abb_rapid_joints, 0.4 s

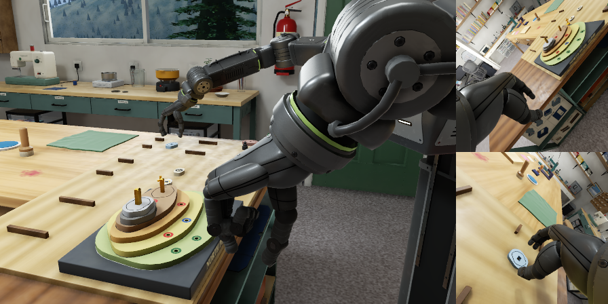R joints 107 83 -126 87 62 -45 54, 498 -573 58, 0 0 -100, 83 -56 0, 47, tips 13 10 105, 20 69 106, 5 69 105, -8 34 55, -18 33 50. L joints 93 78 -87 100 106 -61 -24, 508 345 183, 0 0 -100, -73 68 0, 14, tips 12 -21 104, 13 -58 106, 6 -37 62, -8 -34 55, -18 -33 50. Torso joints 665. Base. Camera 599 630 366, -22 -93 -30, -97 23 1
T_ROB_R: MoveAbsJ [107.2,83.4,-125.6,87.2,62.0,-44.8,54.2], vmax, fine, tool0;
T_ROB_R: g_MoveTo 46.6;
T_ROB_R: Set_thumb [13.1,9.6,104.7];
T_ROB_R: Set_index [20.4,68.7,105.7];
T_ROB_R: Set_middle [5.4,68.8,105.3];
T_ROB_R: Set_ring [-8.1,33.8,55.1];
T_ROB_R: Set_little [-17.9,32.7,49.9];
T_ROB_L: MoveAbsJ [92.9,77.5,-87.2,99.8,105.7,-61.0,-23.6], vmax, fine, tool0;
T_ROB_L: g_MoveTo 13.9;
T_ROB_L: Set_thumb [12.2,-20.9,104.3];
T_ROB_L: Set_index [12.7,-58.3,105.7];
T_ROB_L: Set_middle [5.6,-36.6,62.0];
T_ROB_L: Set_ring [-8.1,-33.7,55.2];
T_ROB_L: Set_little [-17.7,-32.7,49.8];
Set_torso [665.3];
Set_base [0.0,0.0,0.0];

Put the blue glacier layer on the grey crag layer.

T_ROB_R: MoveAbsJ [107.2,83.5,-125.5,87.6,61.6,-45.1,54.6], vmax, fine, tool0;
T_ROB_R: Set_thumb [13.0,9.7,104.7];
T_ROB_R: Set_index [20.4,69.3,105.7];
T_ROB_R: Set_middle [5.4,68.4,105.3];
T_ROB_R: Set_ring [-8.1,33.7,55.1];
T_ROB_R: Set_little [-17.6,32.6,49.4];
T_ROB_L: g_MoveTo 13.8;
T_ROB_L: Set_thumb [12.3,-20.7,104.3];
T_ROB_L: Set_index [12.6,-58.3,105.7];
T_ROB_L: Set_middle [5.5,-36.4,61.4];
T_ROB_L: Set_ring [-8.1,-33.8,54.7];
T_ROB_L: Set_little [-17.5,-32.7,49.9];
